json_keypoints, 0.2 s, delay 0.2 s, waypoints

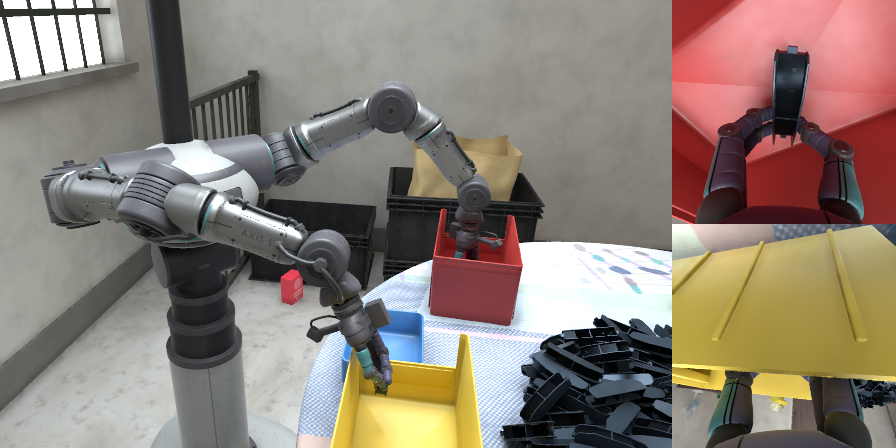R 492 55 96, 45 21 -87, -63 77 -14, 0, tips 0 -6 96, 8 11 98, -8 -5 92. L 285 448 32, 0 0 -100, 14 -99 0, 12, tips 0 12 95, 8 -11 96, -8 -11 96. Camera 868 -291 527, -74 54 -40, 58 81 1
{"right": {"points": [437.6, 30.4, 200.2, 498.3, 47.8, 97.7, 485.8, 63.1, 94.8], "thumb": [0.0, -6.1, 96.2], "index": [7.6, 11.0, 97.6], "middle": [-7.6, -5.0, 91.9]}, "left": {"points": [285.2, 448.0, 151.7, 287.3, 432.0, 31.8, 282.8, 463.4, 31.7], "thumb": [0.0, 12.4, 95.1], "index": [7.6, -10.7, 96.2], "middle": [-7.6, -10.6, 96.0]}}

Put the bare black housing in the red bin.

{"right": {"points": [437.7, 29.3, 200.5, 498.4, 47.6, 98.1, 485.6, 62.8, 95.2], "thumb": [0.0, -4.6, 95.2], "index": [7.6, 9.5, 97.1], "middle": [-7.6, -5.2, 91.8]}, "left": {"points": [285.9, 447.5, 151.3, 286.4, 437.4, 31.3, 283.3, 457.9, 31.4], "thumb": [0.0, 9.0, 93.6], "index": [7.6, -7.2, 94.7], "middle": [-7.6, -7.6, 94.5]}}
